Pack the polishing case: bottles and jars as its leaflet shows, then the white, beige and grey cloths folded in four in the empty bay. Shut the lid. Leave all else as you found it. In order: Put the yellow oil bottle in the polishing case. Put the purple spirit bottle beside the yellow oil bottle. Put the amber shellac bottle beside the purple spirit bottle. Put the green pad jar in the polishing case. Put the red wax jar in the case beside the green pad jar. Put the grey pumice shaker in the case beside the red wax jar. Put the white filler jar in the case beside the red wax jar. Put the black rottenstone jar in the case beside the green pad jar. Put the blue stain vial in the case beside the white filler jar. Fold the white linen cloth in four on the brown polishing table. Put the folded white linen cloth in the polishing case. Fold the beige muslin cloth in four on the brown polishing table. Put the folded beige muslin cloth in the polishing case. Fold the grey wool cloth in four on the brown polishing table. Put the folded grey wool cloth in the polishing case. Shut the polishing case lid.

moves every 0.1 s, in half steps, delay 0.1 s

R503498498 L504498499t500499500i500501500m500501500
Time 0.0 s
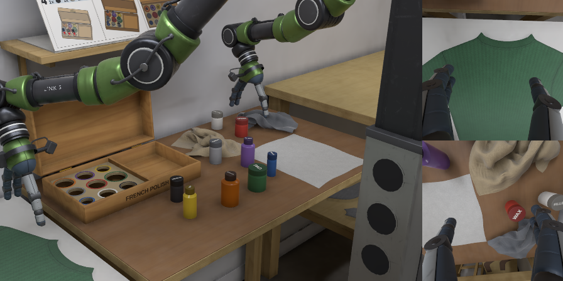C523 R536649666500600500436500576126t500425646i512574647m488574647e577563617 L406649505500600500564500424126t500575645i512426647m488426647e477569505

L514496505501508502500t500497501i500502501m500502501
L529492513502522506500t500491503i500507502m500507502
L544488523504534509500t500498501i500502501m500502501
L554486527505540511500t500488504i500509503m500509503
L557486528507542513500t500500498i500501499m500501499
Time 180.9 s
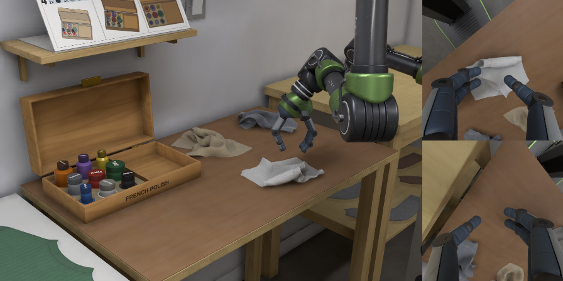C523 R616652668501600500500500400040t500471646i512528646m488528647e680601594 L559650593501600500400501493040t500529646i512472647m488472647e584599509

L388488497500506503500
L391490497500506503500
L399492496501506501500
L409492497501506501500
L422492496
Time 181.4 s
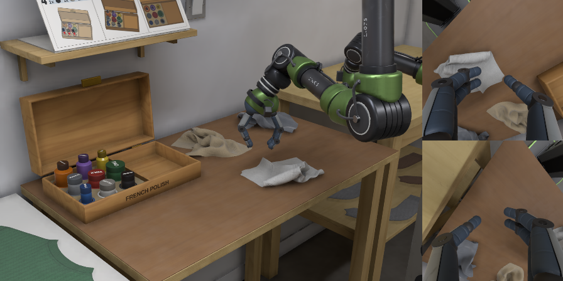C523 R616652668501600500500500400040t500471646i512528646m488528647e680601594 L536648592501600500400501497040t500529646i512472647m488472647e591600515

L438494496500504503500
L462496497
hold
L494498497
hold
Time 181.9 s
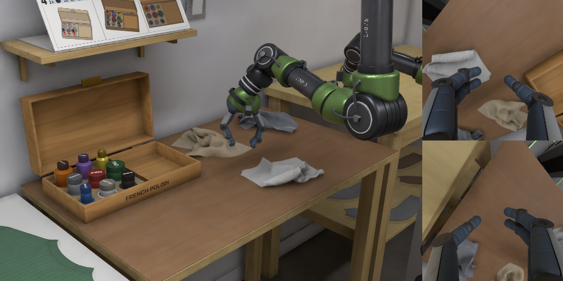C523 R616652668501600500500500400040t500471646i512528646m488528647e680601594 L526647592500600500400500500040t500529646i512472647m488472647e591601521

hold
hold
R485502484501502501500
R465504467501506501500
R445508451501510501500
R430510440500514500500
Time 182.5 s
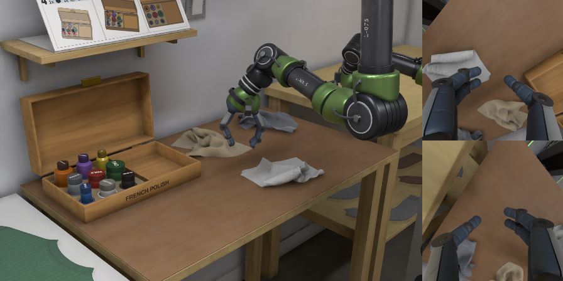C523 R612652665500600500498500400040t500471646i512528646m488528647e681601594 L526647592500600500400500499040t500529646i512472647m488472647e591601521

R424512432499516501500
R418512426499518501500
R415512424499518501500
R414512425500518500500
R414512425500518500500
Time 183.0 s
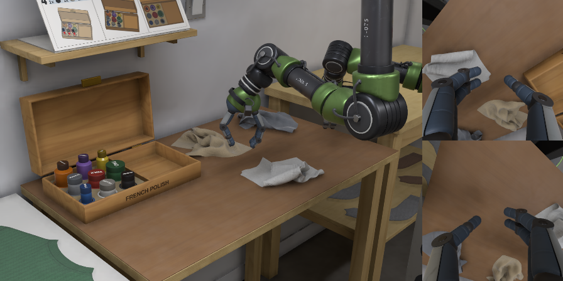C523 R596655651500600500486500401040t500471646i512528646m488528647e675602602 L526647592500600500400500499040t500529646i512472647m488472647e591601521

R414512425499518501500
R417516425499516501500
R420522428499516501500
R430534437499514501500
R440542447499512501500
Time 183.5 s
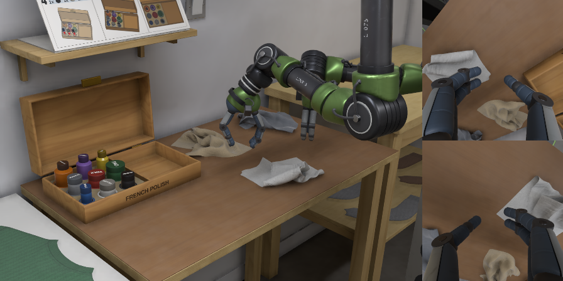C523 R578659636500600501474501403040t500471646i512528646m488528647e660602607 L526647592500600500400500499040t500529646i512472647m488472647e591601521

R455544460499508501500
R466540469499506501500
R480528481
hold
hold
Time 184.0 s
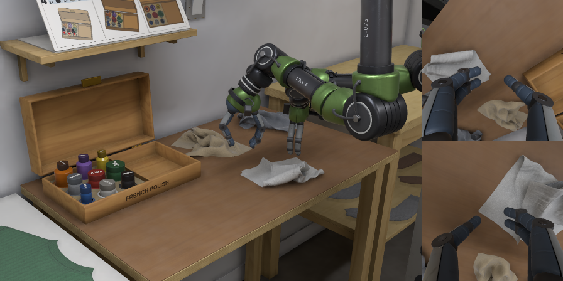C523 R569667628500600500469500405040t500471646i512528646m488528647e650601607 L526647592500600500400500499040t500529646i512472647m488472647e591601521

hold
hold
R503514500
R503530500
R503540500501500499500
R503540500
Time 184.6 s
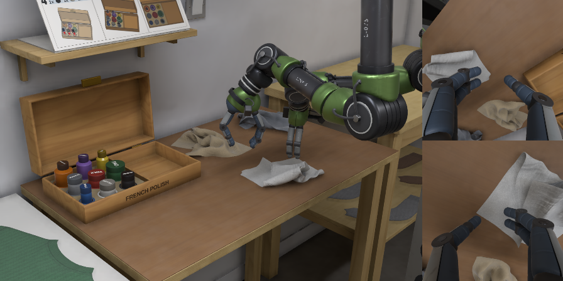C523 R569671628500600500469500405040t500471646i512528646m488528647e649601607 L526647592500600500400500499040t500529646i512472647m488472647e591601521

R503532500
R503524500
R503514500
hold
R503504500500502500500
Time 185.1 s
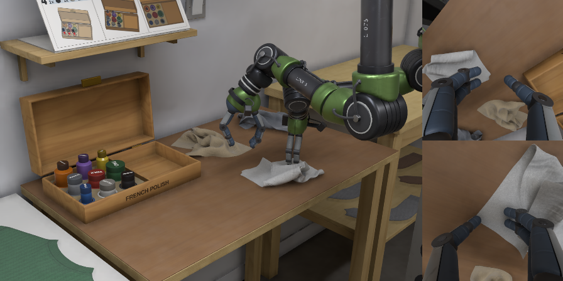C523 R569676628500600500469500405040t500471645i512528646m488528646e648600607 L526647592500600500400500499040t500529646i512472647m488472647e591601521

hold
Rt500507498i500495499m500495499
Rt500514496i500490498m500490498
Rt500518494i500486496m500486496
Rt500512497i500490498m500489498
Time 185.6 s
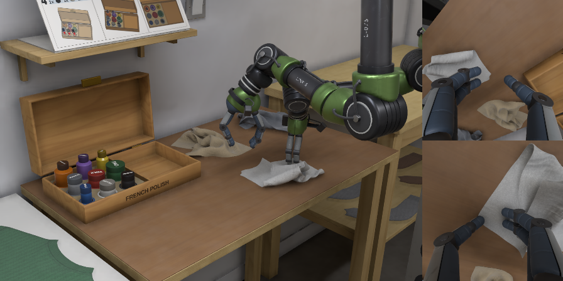C523 R569676628500600500468500405024t500480643i512521645m488522645e647600607 L526647592500600500400500499040t500529646i512472647m488472647e591601521

Rt500490504i500507503m500507503 L503498500
Ri500510503m500510503
Rt500490504i500508503m500508503
Rt500495502i500505502m500505502
Rt500501500i500500501m500499500
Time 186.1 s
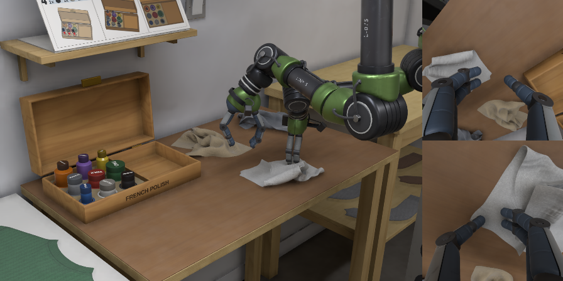C523 R569676628500600501468501405027t500478645i512522646m488522646e647600607 L526647592500600500400500499040t500529646i512472647m488472647e591601521

Rt500506498i500495499m500495499
Rt500511497i500491498m500491498
Rt500508497i500493498m500493498
Rt500511496i500491497m500491497
Rt500493503i500504502m500504502
Rt500493503i500504502m500504502
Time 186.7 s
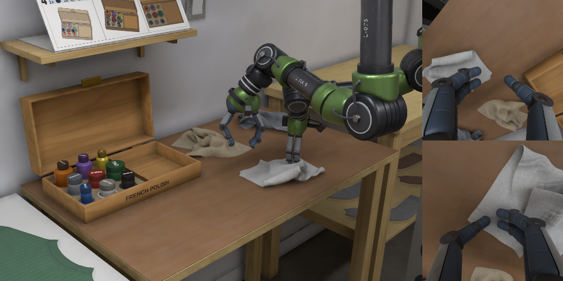C523 R569677629500600500468500405008t500489641i512514644m488513644e647600607 L526647592500600500400500499040t500529646i512472647m488472647e591601521

Rt500498502i500501501m500501501
Rt500498501i500502501m500502501
Rt500506498i500496499m500496499
Rt500515494i500489496m500489496
Rt500520490i500484494m500484494
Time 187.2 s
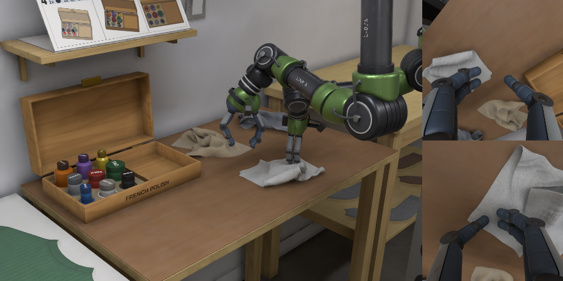C523 R569676629500600501468501405012t500486644i512515645m488515645e647600607 L526647592500600500400500499040t500529646i512472647m488472647e591601521

Rt500514493
Rt500505499i500494499m500494499
Rt500489506i500508504m500508504
Rt500494504i500504502m500503502
Rt500492505i500505503m500505503
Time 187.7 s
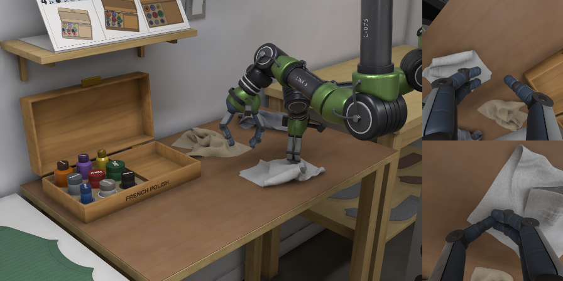C523 R569677629500600500468500405000t500494641i512508644m488508644e647600607 L526647592500600500400500499040t500529646i512472647m488472647e591601521

Rt500504499i500496499m500497499
Rt500512494i500490496m500490496
Rt500520488i500484492m500484492
Rt500518489i500484493m500484493
Rt500516490i500486493m500486493
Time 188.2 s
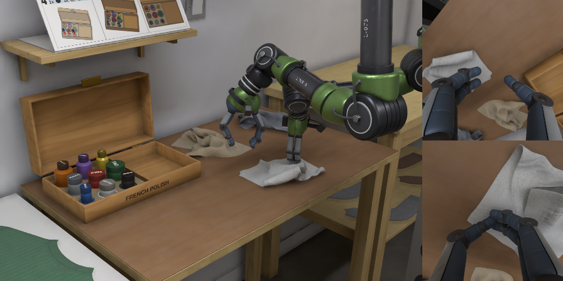C523 R569677629500600500468500405000t500499640i512504643m488503643e647600607 L526647592500600500400500499040t500529646i512472647m488472647e591601521

Rt500493506i500503504m500503504
Ri500503504m500502504
Rt500496505i500501503
Rt500501502i500498501m500498501
Rt500502501i500497501m500497501
Rt500503501i500496501
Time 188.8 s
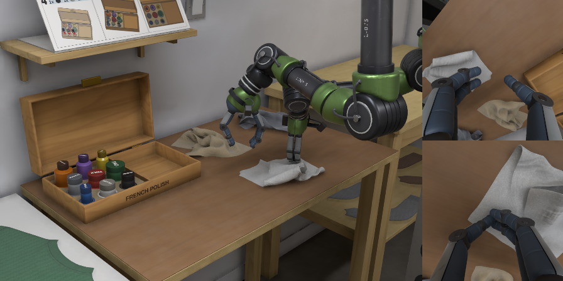C523 R569676629500600501468501405000t500495645i512504646m488504646e647600607 L526647592500600500400500499040t500529646i512472647m488472647e591601521

Rt500511495i500491496m500491496
Rt500522486i500482490m500482490
Rt500529479i500476485m500476485
Rt500527481
Rt500524483i500479487m500478487
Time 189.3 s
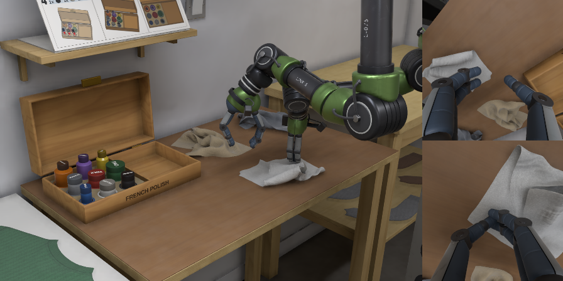C523 R569676628500600500468500405000t500500643i512500646m488500646e647600607 L526647592500600500400500499040t500529646i512472647m488472647e591601521

Rt500523485i500481489
hold
R503496500t500520487i500484490m500484490
R503488500t500507495i500495496m500495496
R503484500499500501500t500492502i500508501m500508501
R503484503496498502500t500482503i500515502m500516502
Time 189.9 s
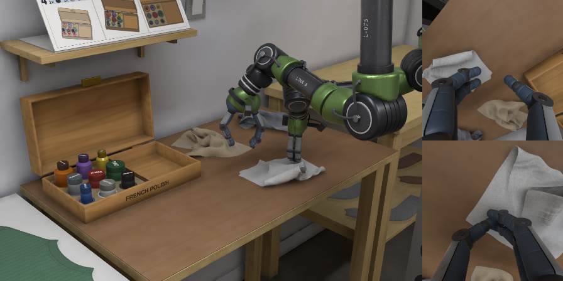C523 R569676629500600500468500405000t500501642i512500645m488500645e648600607 L526647592500600500400500499040t500529646i512472647m488472647e591601521

R503490506494498503500t500487503i500510502m500511502
R504494507t500481504i500515502m500516502
R504498507t500492502i500507501m500507501
R504498507t500490500i500510500m500510500
R502500507t500494500m500506500
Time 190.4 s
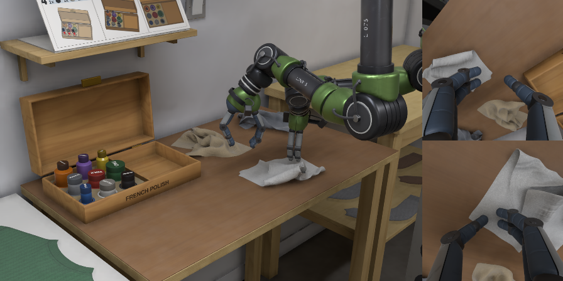C523 R570674630499600498469498405016t500483646i512515647m488516647e649601607 L526647592500600500400500499040t500529646i512472647m488472647e591601521

R502498507t500491500i500509500m500509500
R502500507t500494500m500506500
R504498507t500494500i500507500m500506500
R504500507m500504500
R504498507
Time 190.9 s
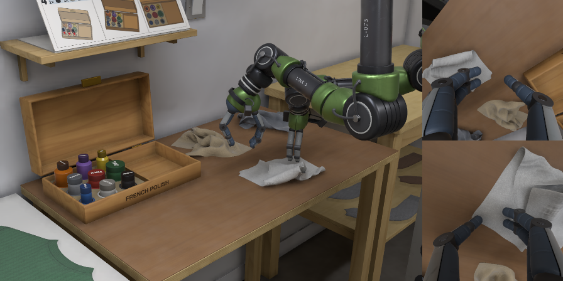C523 R570674631499600498469498405037t500473646i512526647m488526647e649601607 L526647592500600500400500499040t500529646i512472647m488472647e591601521

R503502506i500501500
R503508503
R501514501
R501516499
R501512499
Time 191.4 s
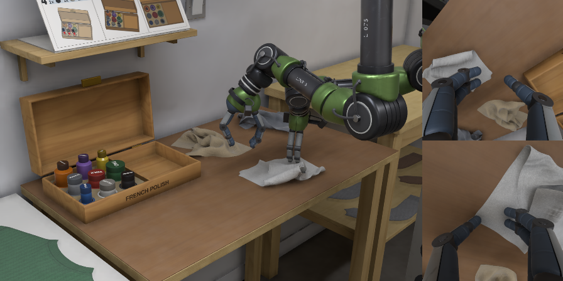C523 R570676632499600498469498405040t500471646i512528647m488528647e649601608 L526647592500600500400500499040t500529646i512472647m488472647e591601521

R501508499
hold
Rt500502500i500498500m500498500
Rt500507499i500494499m500494499
Rt500502500i500498500m500498500
Rt500508499i500494499m500494499
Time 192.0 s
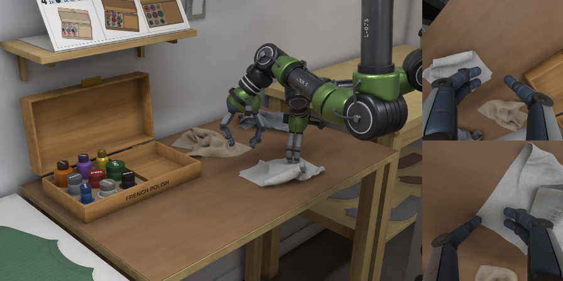C523 R570676632499600499469498405036t500473645i512526646m488526646e649601608 L526647592500600500400500500040t500529646i512472647m488472647e591601521

Rt500514496i500489497m500489497
Rt500517494i500487496m500487496
Rt500518493i500485495m500485495
Rt500509497i500491498m500491498
Rt500500502i500497501m500498501
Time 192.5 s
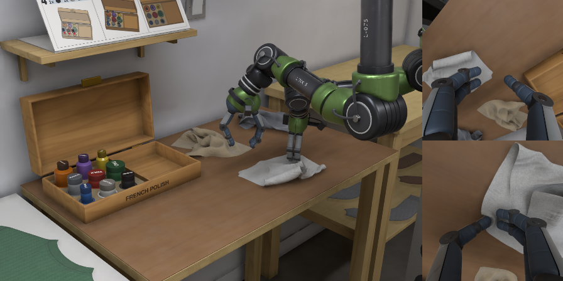C523 R570677632499600498469498405003t500492639i512512642m488512643e649601608 L526647592500600500400500499040t500529646i512472647m488472647e591601521

Rt500495504i500502502m500501502
Rt500494504i500503502m500502502
Rt500496503i500503502m500503502
Rt500495503i500504502m500504502
Rt500495503i500504502
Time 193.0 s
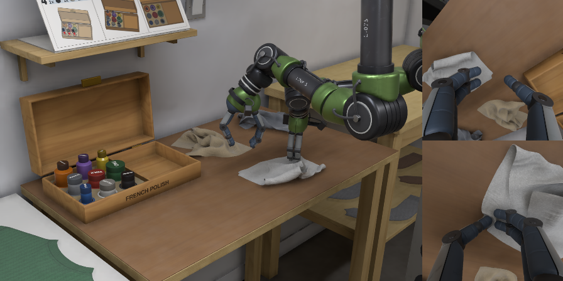C523 R570677632499600498469498405003t500490642i512511644m488510644e649601608 L526647592500600500400500499040t500529646i512472647m488472647e591601521

Rt500500501i500500501m500499501
Rt500504499i500495499m500495499
Ri500496499
Rt500508497i500492498m500492498
Rt500507497i500494498m500494498
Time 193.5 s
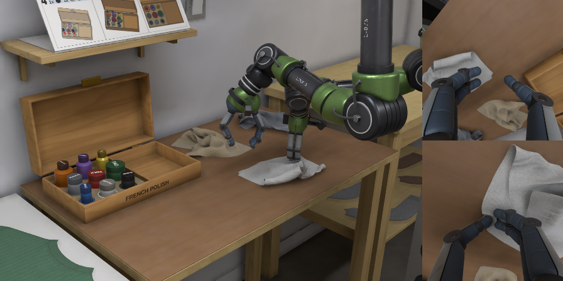C523 R570677632499600498469498405000t500492642i512509644m488509644e649601608 L526647592500600500400500499040t500529646i512472647m488472647e591601521

Rt500512494i500490496m500490496
Rm500490496
Rt500518490i500485493m500484493
Rt500519489i500484493m500483492
Ri500484492
Rt500519488m500483491
Ri500484492
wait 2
R504498501489502509500 L507512512500498500500
R506492503478502518500 L514526524500494500500
R506490503471502525500 L518540533500490500500
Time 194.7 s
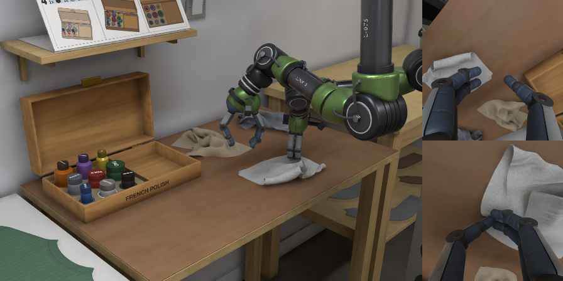C523 R570677632498600497469496405000t500496641i512505644m488506644e649601608 L526648592500600500400500499040t500529646i512472647m488472647e591601521

R504488504470502526500 L520548540500488500500
R503488503470502529500 L524562550501486499500
R506490503471502531500 L527574556500482497500
R504492501474502531500 L529580554500482497500
R504492501480502528500 L524578547500484497500
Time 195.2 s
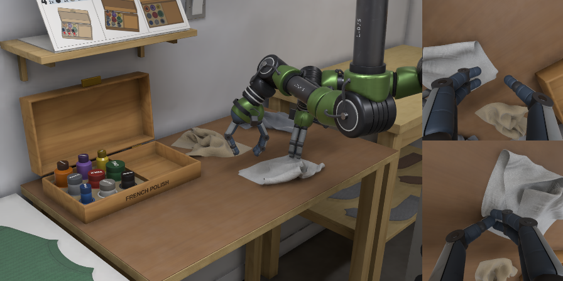C523 R570675632479595476471470409000t500496641i512505644m488506644e659602608 L530659601501600500400501490040t500529646i512472647m488472647e586602526

R503494500488500519500 L519572532
R503496500493500510500 L511562518501494499500
R501498499 L506550505
L503538500
L501522499
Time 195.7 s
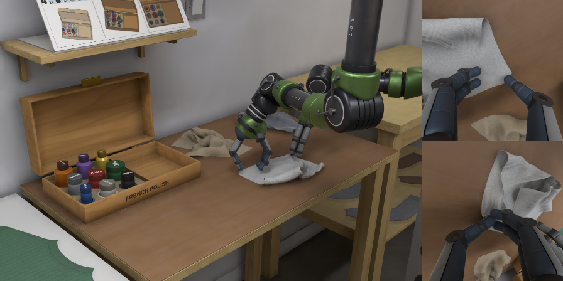C523 R571674633467588467475458413000t500496641i512505644m488506644e664602606 L534674608502600500402502483040t500529646i512472647m488472647e583602533

L501510499
Lm500501500
Lt500495499i500505499m500505499
Lt500489497i500509498m500509498
Lt500484496i500512497m500512497
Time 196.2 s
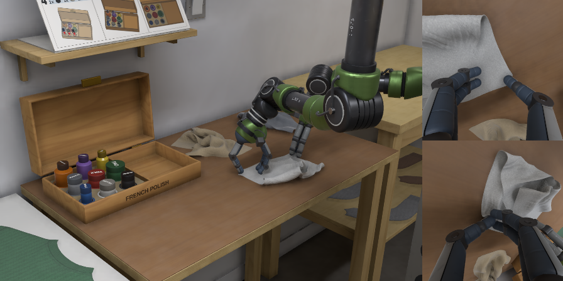C523 R570674632467588467475458413000t500496641i512505644m488506644e664602607 L533676608501600500402501482037t500528645i512473646m488473647e582602533

Lt500485496i500512497m500512497
Lt500489497i500509498m500510498
Lt500497500i500504500m500505500
Lt500502502i500500501m500502501
Lt500504503i500498502m500500502
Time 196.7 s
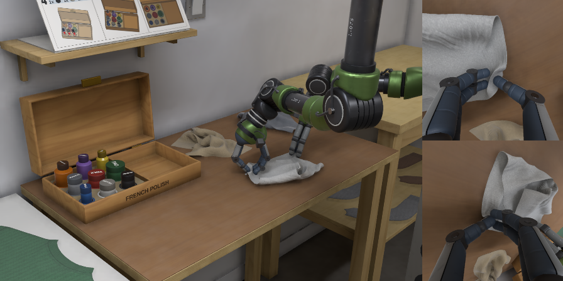C523 R570674633467588467475458413000t500496641i512505644m488506644e664602607 L534677608503600500402503482005t500509640i512487643m488487643e582602533

Lt500507503i500496502m500497502
Lt500510503i500493502m500493502
Lt500510503i500493502m500492502
Lt500510503i500493502m500492502
Lt500510504i500494502m500494502
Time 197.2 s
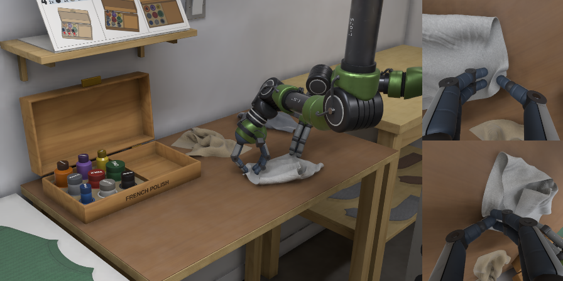C523 R570674632467588467475458413000t500496641i512505644m488506644e664602607 L534676608502600500402502482016t500516643i512483645m488483645e582602533

Lt500503501i500500501m500500501
Lt500496499i500505499m500505499
Lt500491497i500509497m500510497
Lt500490497i500509497m500509497
Lt500487495i500511496m500512496
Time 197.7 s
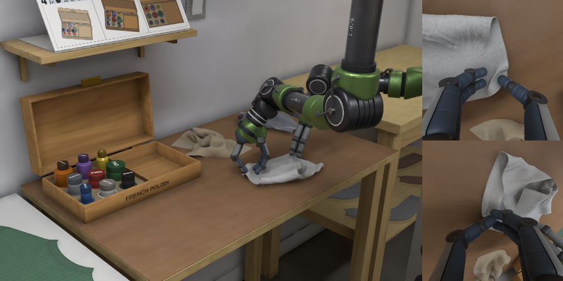C523 R570674633467588467475458413000t500496641i512505644m488506644e664602607 L534676608502600500402502482014t500515643i512484645m488484645e582602533

Lt500490496i500509497m500510497
Lt500489495i500510496m500512496
Lt500491497i500508498m500511497
Lt500485492i500513495m500516494
Lt500484491i500514494
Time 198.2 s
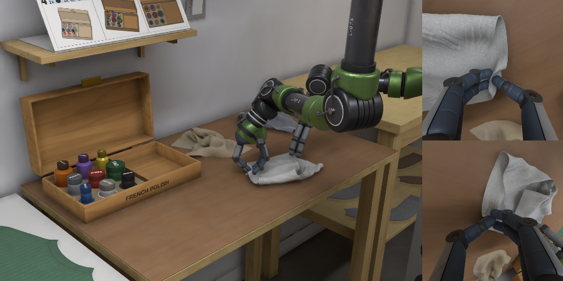C523 R570674632467588467475458413000t500496641i512505644m488506644e664602607 L534677608503600500402503483000t500507641i512491643m488489644e582602533

Lt500482490i500515493m500518492
Li500515493
hold
Li500516493
hold
hold
Lt500481490
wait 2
L500500497t500481489m500519492
R503490500e500490500 L500490497e500490500
R503472500e500474500 L500474497e500474500
R501454499e500458500 L500454497e500458500
R501440499e500448500 L500440497i500517492e500448500
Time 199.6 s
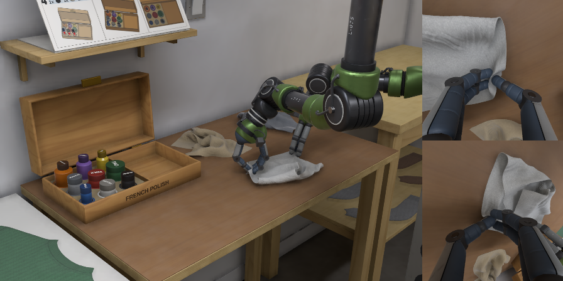C523 R570672633467588467475458413000t500496641i512505644m488506644e664601606 L534675608503600500402503483000t500507641i512492644m488489645e582601533

R501436499e500446500 L501436499e500446500
R503440500e500446500 L501440499e500446500
R503452500e499446501 L501454499e500446503
Re499460501 L501472499e499460504
hold
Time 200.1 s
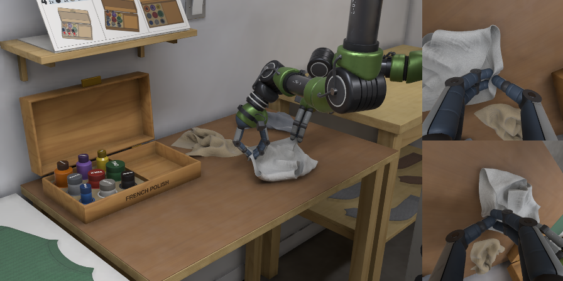C523 R570660632467588467475458413000t500496641i512505644m488506644e664590606 L534663608503600500402503483000t500507641i512492644m488489645e583590533

hold
hold
hold
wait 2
R506476500502504504500 L501476501501502501500
R509454503503508506500 L500450506504504501500
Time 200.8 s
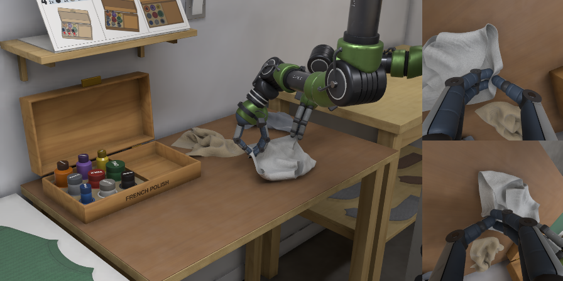C523 R570659633467588467475458413000t500496641i512505644m488506644e664587607 L534662608503600500402503483000t500507641i512492644m488489645e582587533

R514428505506514508500 L502422510506506500500
R519414506506516511500 L502406513506506500500
R521402506509518514500 L502392515508508500500
R524398506508520515500 L503386517508508500500m500520491
R527396506509522514500 L506384522508510500500
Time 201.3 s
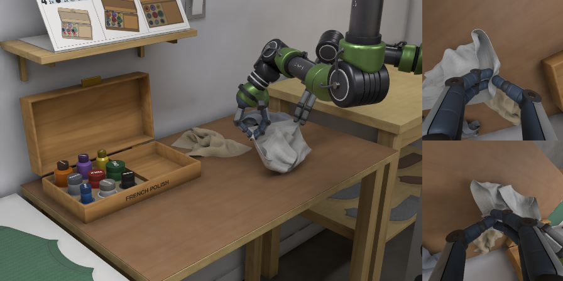C523 R572645634459587473470459414000t500496641i512505644m488506644e671587604 L534647611503600504401503487000t500507641i512492644m488489645e583587531

R531398507510524515500 L511386532507514501500
R540402507513528515500m500482491 L516392545507522504500
R547406508516532518500 L523398554507528507500
R554408507516534518500 L528404561507532507500
R558410508518536519500 L531406567507534507500t500480489
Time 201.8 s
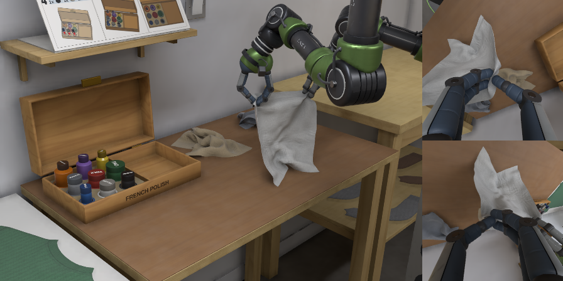C523 R579624636446583490458463417000t500496641i512505644m488506644e683586600 L536624618502600510400502499000t500507641i512492644m488489645e582587534

R564414508518536519500 L535412571506534505500
R567422508519536518500t500519489 L539418575504536507500
R570438508515536514500 L549434579500538506500
R567456508512536511500i500483491m500481490 L558450582497540506500
R565474506509536508500 L565470583493540504500
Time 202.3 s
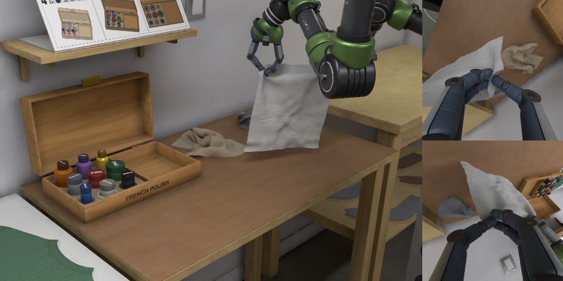C523 R591607638436575515443466425000t500498640i512505644m488507645e698582599 L544607633500599513403497524000t500507642i512492644m488488646e579587545

R564486505507536507500 L571486583492542503500
R562494504507536507500 L574494582490542502500
R562498504506536505500 L575498581490542502500
R562502501506534505500 L576498579492542503500
R561502502506534505500 L578500581492544503500
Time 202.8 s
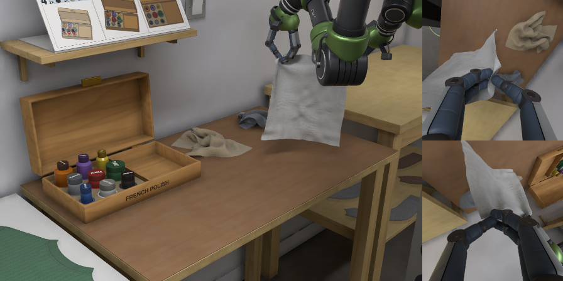C523 R604603641438570536427466441000t500499640i512505644m488507645e709577602 L558603650501600506415498552000t500506642i512492644m488488646e580584560

R558504502503534506500t500517489m500480489 L579502579492544503500
R554506504499534507500 L580504578494544503500
R550508503495534509500 L582506574497544500500m500522490
R544510503492532509500 L583508569500544500500
R538510500490530510500 L579508565501542499500
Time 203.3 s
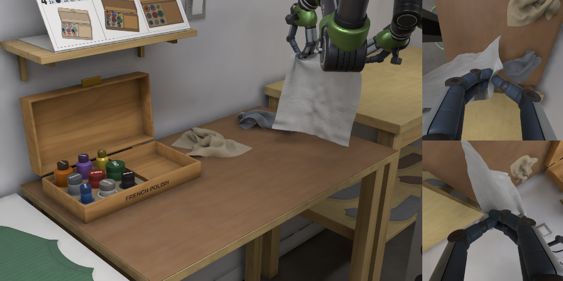C523 R616604643445567551417463460000t500499640i512502643m488507645e716573605 L575604667500600500435500576000t500506642i512492644m488488646e584579573

R534510502490526510500 L574508558503538500500
R528510499492522509500 L564508552503532500500
R523508499492518506500 L552506541503526500500
R515506498494512503500 L534504529501518499500
Lm500522489
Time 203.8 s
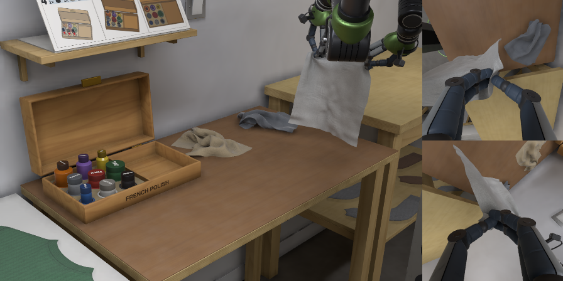C523 R623606644451566557414455478000t500499640i512502643m488507645e720571602 L590606679500600500457500590000t500506642i512492644m488488646e588575581

L503498506
hold
hold
hold
hold
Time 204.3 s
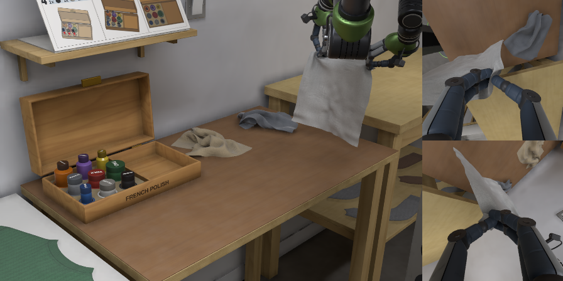C523 R623607644452567557413454481000t500499640i512502643m488507645e720570601 L592606680500600500461501592000t500506642i512492644m488488646e588574582

hold
hold
hold
hold
hold
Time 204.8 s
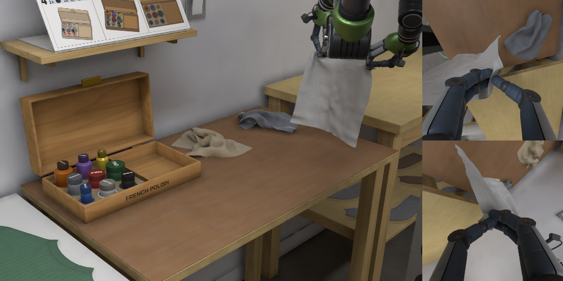C523 R624607644452567557413454481000t500499640i512502643m488507645e720570601 L592606680500600500461501592000t500506642i512492644m488488646e588574582

L497498500501498501500
hold
hold
hold
hold
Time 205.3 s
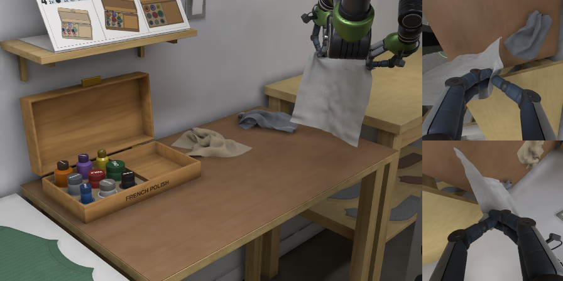C523 R624607644452567557413454481000t500499640i512502643m488507645e720570601 L592606680500600500461500592000t500506642i512492644m488488646e588574582

hold
hold
hold
hold
hold
